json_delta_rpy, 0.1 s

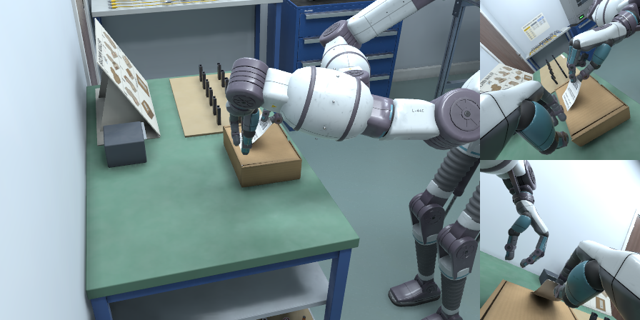R 722 -22 1017, 71 -9 -70, 67 -20 71, 0, tips 22 50 152, 25 66 154, 9 56 78. L 823 85 1017, 0 -3 -100, 3 100 -3, 22, tips 22 -37 153, 33 -79 155, 9 -79 154. Base. Camera 1107 1102 1656, -22 -81 -55, -96 26 0

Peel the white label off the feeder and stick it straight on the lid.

{"right": {"position": {"x": -5.9, "y": 0.0, "z": -9.0}, "thumb": {"thumb_x": -0.9, "thumb_y": -1.9, "thumb_z": 1.0}, "index": {"index_x": 0.1, "index_y": 2.7, "index_z": 0.9}}}
